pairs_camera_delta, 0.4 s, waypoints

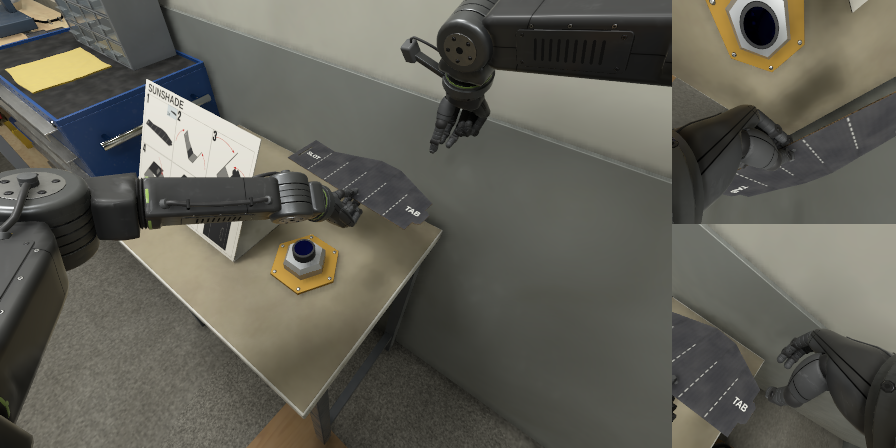R 180 -139 557, -20 74 64, 64 -40 66, 35, tips 13 16 104, 20 63 105, 5 63 105, -8 34 56, -17 32 50. L 37 -61 674, 61 -54 58, -12 -79 -60, 0, tips 11 -34 104, 20 -41 105, 5 -44 105, -9 -36 47, -18 -35 43. Base. Head 3 49. Camera 645, 0 -66 -75

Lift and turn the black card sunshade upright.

R: position x=-9 y=-69 z=-59 rotation rx=+0.7 ry=-12.0 rz=+19.1 grip=+2 thumb thumb_x=+0 thumb_y=-1 thumb_z=+0 index index_x=+0 index_y=+0 index_z=+0 middle middle_x=+0 middle_y=+1 middle_z=+0 ring ring_x=-1 ring_y=+0 ring_z=+0 little little_x=+0 little_y=+0 little_z=+0 | L: position x=-11 y=-25 z=-84 rotation rx=+16.6 ry=+5.0 rz=+8.0 thumb thumb_x=+6 thumb_y=-34 thumb_z=-21 index index_x=-6 index_y=+17 index_z=-9 middle middle_x=-2 middle_y=+15 middle_z=-9 ring ring_x=+1 ring_y=+1 ring_z=+0 little little_x=+0 little_y=+0 little_z=+0 | base forward=+0 left=+0 turn_left=+0.0 | head pan=-0.2 tilt=-0.2
